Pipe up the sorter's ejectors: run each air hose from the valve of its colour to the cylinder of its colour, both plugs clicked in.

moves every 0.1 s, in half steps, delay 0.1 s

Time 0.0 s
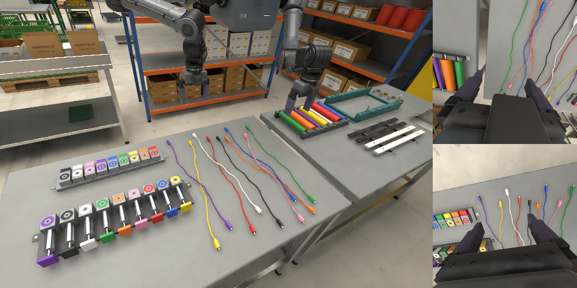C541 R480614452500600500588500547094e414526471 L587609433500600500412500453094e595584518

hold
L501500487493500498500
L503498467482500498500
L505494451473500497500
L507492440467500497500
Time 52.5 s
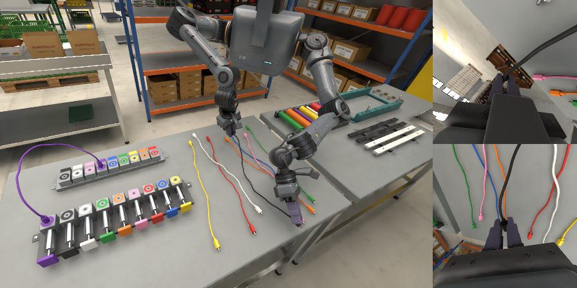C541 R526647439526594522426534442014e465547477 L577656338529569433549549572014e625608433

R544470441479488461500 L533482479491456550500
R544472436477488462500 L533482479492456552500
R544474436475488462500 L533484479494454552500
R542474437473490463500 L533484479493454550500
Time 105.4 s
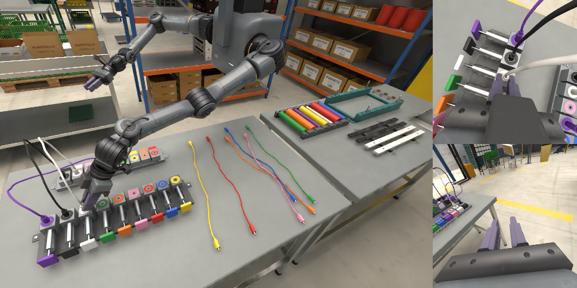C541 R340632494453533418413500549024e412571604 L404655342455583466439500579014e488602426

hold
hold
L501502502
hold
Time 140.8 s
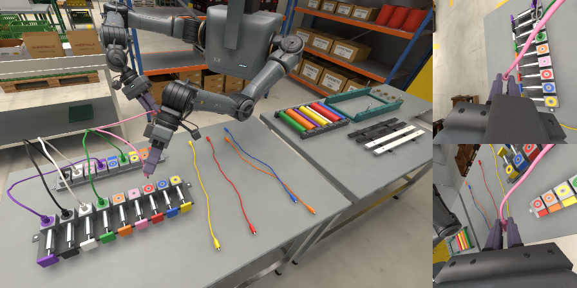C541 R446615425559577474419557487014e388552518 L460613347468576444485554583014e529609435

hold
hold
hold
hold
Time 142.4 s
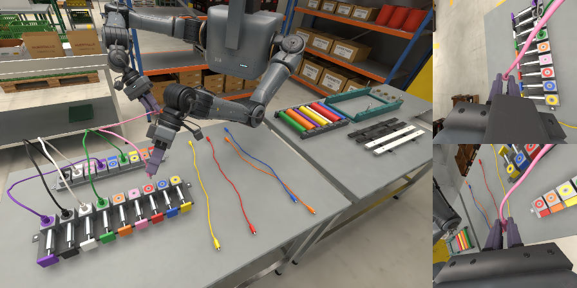C541 R446615424559577474419557486014e389552517 L461614347468576444485554583014e539613430

Le510494488
Le510490486
Le509486484
Le506484483
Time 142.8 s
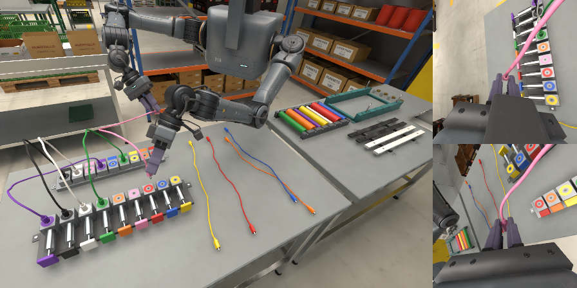C541 R446615424559577474419557486014e389552517 L461614347468576444485555582014e542611427

Le506482483
Le507476480
Le507472478
Le508468476
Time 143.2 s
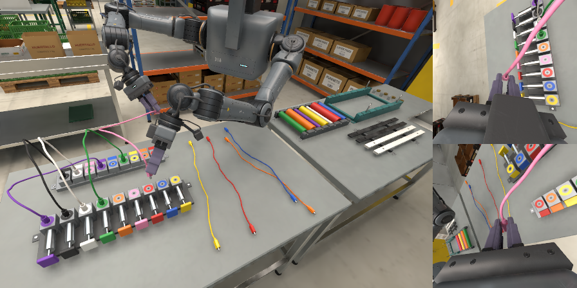C541 R446615424559577474419557486014e389552517 L461613347468576444485555582014e544607423

Le508466476
L498500501e508462476
R481500490493502498500 L493502505504498505500e501474487
R459502477482504498500 L487502511508494510500
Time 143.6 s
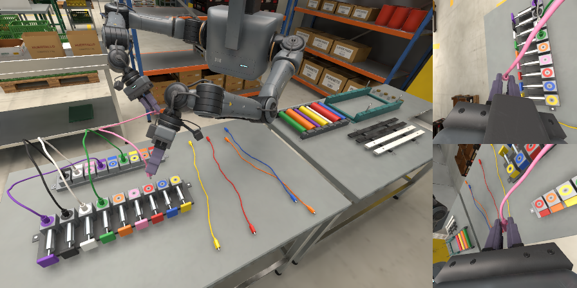C541 R446615424559576473419557486014e389552517 L460613347468576444485554582014e546600417

R429506465468506499500 L475508520515486516500
R403508451456510502500 L468514527521480522500
R389514444451514506500 L466520530524480523500
R388518442449514513500 L468522529520480520500
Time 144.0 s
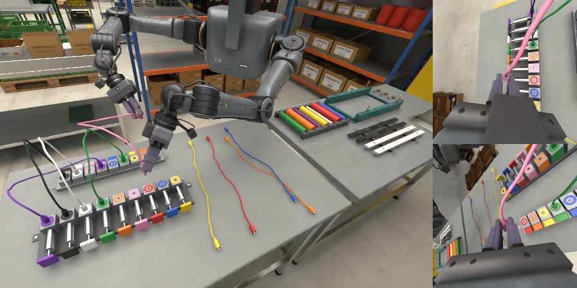C541 R431616417557568455418553478014e387558525 L456615351464578449471543586014e543601419

R388524442449516519500 L470526528520480520500
R387530444451518523500e499532515 L471530530522480519500
R388540448454518526500 L473536531524480519500
R393548448457516529500 L473546531523480517500
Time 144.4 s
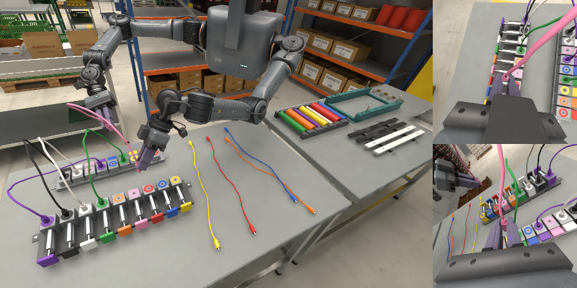C541 R403622402540550423409529471014e385565530 L448622358459581458450519585014e539605425

R406564454464514529500 L478560527521482516500
R422580463472514528500 L482570522518486513500
R456584468481510518500 L482574509512492508500
R488576468490506508500 L478568493
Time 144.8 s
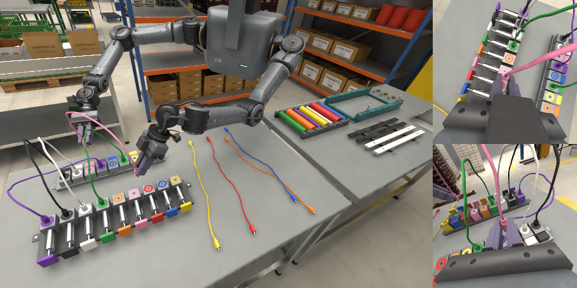C541 R384637393523536410403502476014e387576524 L443636364455582465439501579014e538611430

R506554464 L473546480
R509528462 L472522476
R505510474 L481506484
L493502494
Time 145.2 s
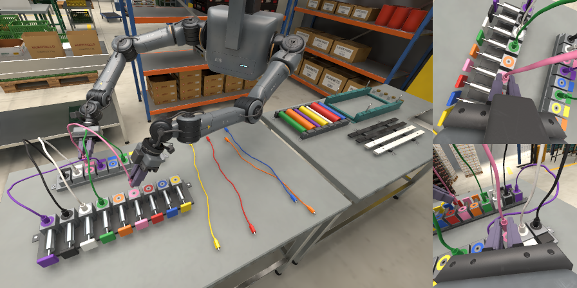C541 R384647387521534408402500478014e391585514 L438645360454582465439499579014e536607428

hold
hold
hold
L500498500
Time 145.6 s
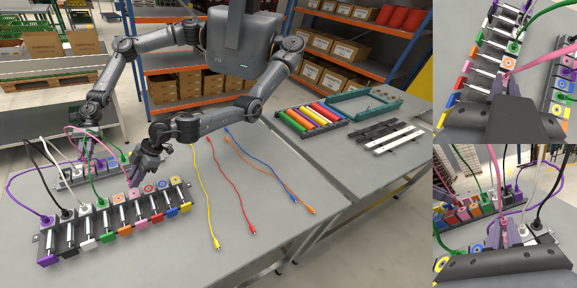C541 R384647386521534408402500478014e391585513 L437645360454582465439500579014e535606428

hold
hold
hold
hold
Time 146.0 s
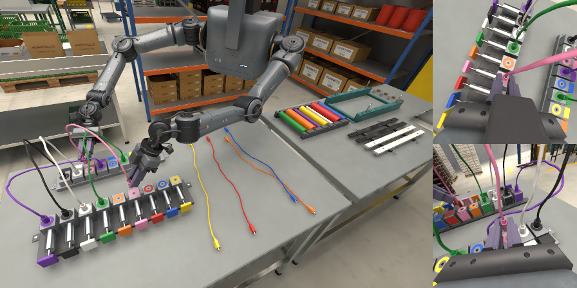C541 R384647386521534408402500478014e391585513 L437645360454582465439500579014e535606428

hold
R502516499 L502516499
R502532499502498499500 L502532499499498498500
R504532499 L503530501
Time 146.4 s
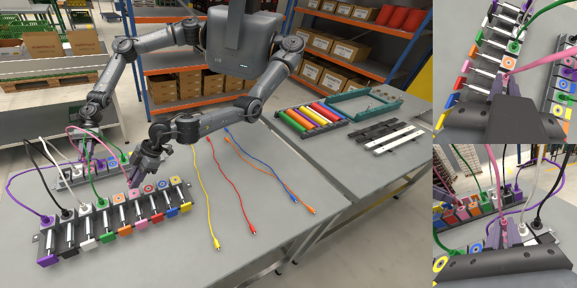C541 R384650386521534408402500478014e392586513 L437648359455582465439500579014e535607428

R502520499 L500518500
R498514501 L500514500
R500512500 L501512502
R501514502503500501500 L503516503502500499500
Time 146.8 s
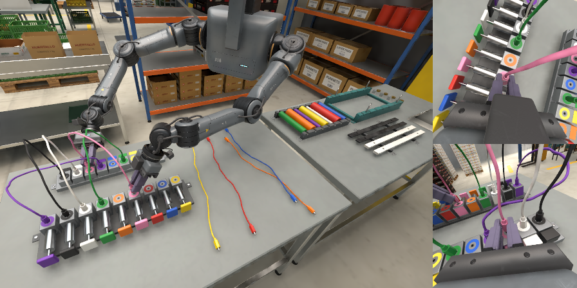C541 R385654385522535409403501477014e393589511 L438652360455582464438500579014e535608429

R502518506 L506520504
R504516505 L504518505503500497500
L504518505503500497500
hold
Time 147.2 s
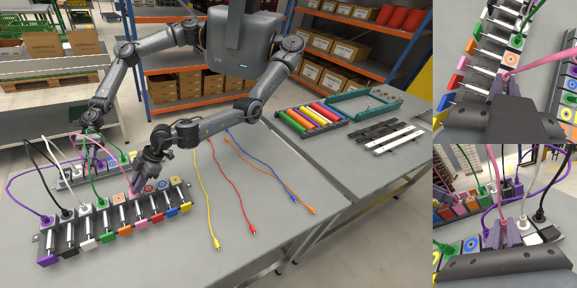C541 R385655386521534409403500477014e393590511 L438653360456582465438500579014e536608429

R504514505504500500500
hold
hold
R505520509506500500500 L507524508503500497500
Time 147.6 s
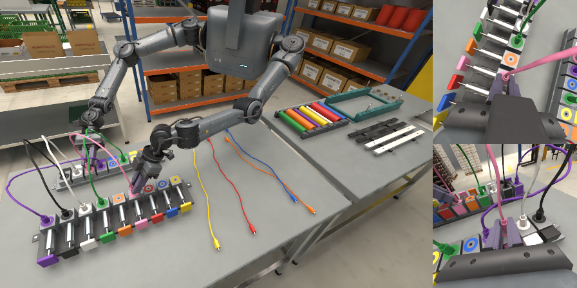C541 R385656385521535409403500477014e393590511 L438653360455582465438500579014e536608429

R507528512 L510534509505500496500
R510538515508500499500 L513544512506500493500
R511546517510500498500 L516552515507500491500
R512552521513500500500 L517560517
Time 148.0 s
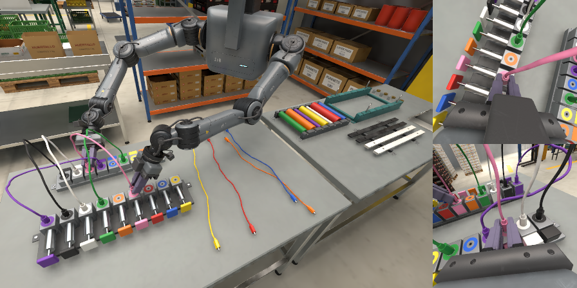C541 R385656385521535409403500477014e393590511 L438654360455582465438500579014e536609429

R512556521 L520564518
R513554523 L522562519509500490500
hold
hold
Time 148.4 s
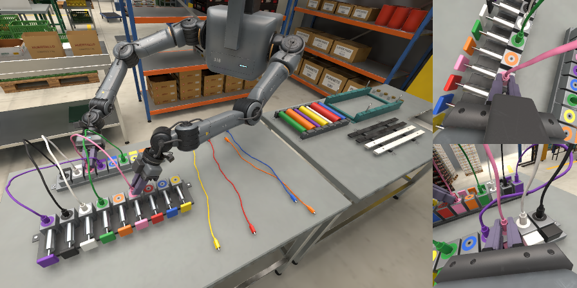C541 R385657385521534409403500477014e394592511 L437655359455582465438500579014e537610430

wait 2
R506524511506500500500 L511526511504500494500
R503504501503500501500 L501504502499500498500
R500496496501500502500 L497494499498500501500
R500492496498500501500 L497490497
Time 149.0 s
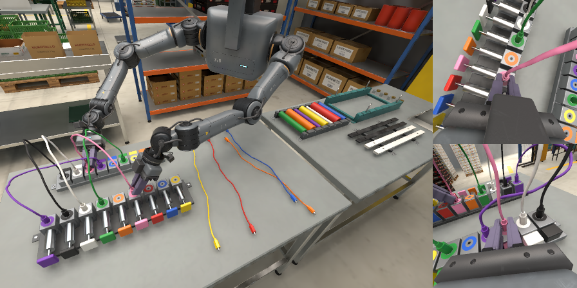C541 R385657386522534408403500477014e394592510 L437655359455582465438500579014e536609429

R498492494
hold
hold
hold
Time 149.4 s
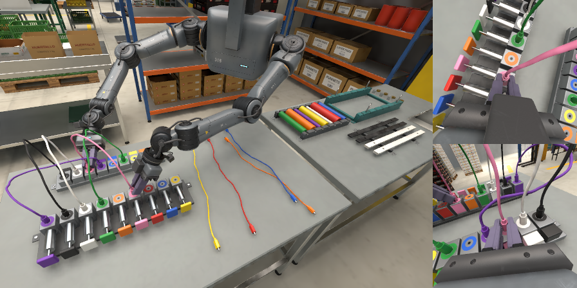C541 R385657385521535409403500477014e394592510 L437655359455582465438500579014e535608429

R499498496500500500500 L499498496500500500500
hold
hold
hold
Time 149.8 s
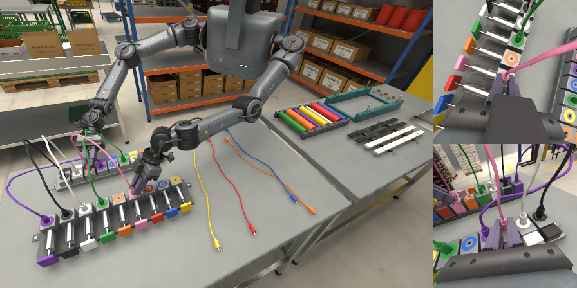C541 R385657385521535409403500477014e394591510 L437655359455582465438500579014e535607429

hold
hold
hold
hold
R499498496500500500510 L499498496500500500510
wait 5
